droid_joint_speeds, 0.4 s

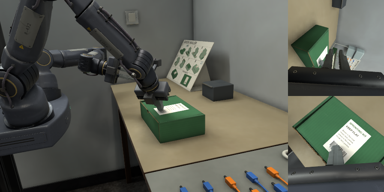R joints 18 32 3 106 30 25 -96, 522 -222 889, 39 44 -81, 77 -64 2, 0. L joints 29 82 70 134 14 -78 5, 472 -26 977, 86 -42 -29, 32 0 95, 14. Torso joints 506. Base. Camera 289 -970 1173, 22 93 -29, 96 -25 -8

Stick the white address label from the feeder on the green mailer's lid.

[-0.03, -0.04, -0.02, 0.00, -0.02, 0.04, 0.05, 1.00, 0.00, 0.01, -0.01, 0.00, -0.01, 0.00, 0.00, 0.87, 0.002, 0.000, 0.000, 0.000]
